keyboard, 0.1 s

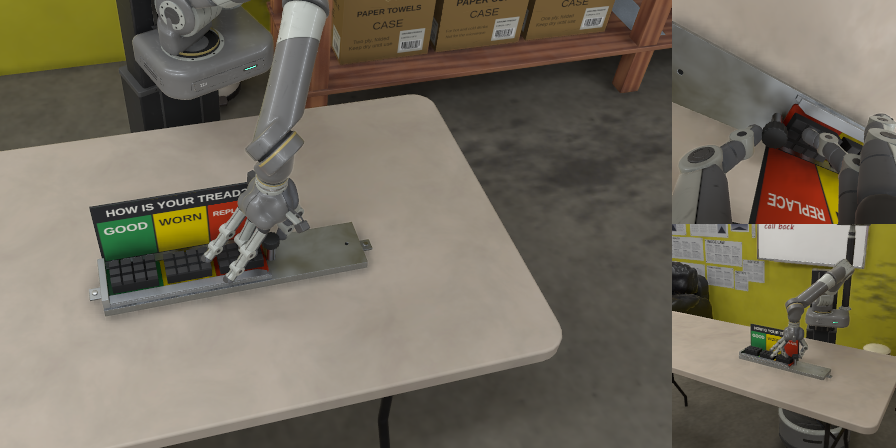R -78 1219 1080, -7 99 8, -76 0 -66, 52, tips 0 -40 176, 30 114 166, 0 35 178, -30 122 159. Base. Camera 1301, 4 73 68, 100 -5 0

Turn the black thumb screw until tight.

> d1 s7 x2
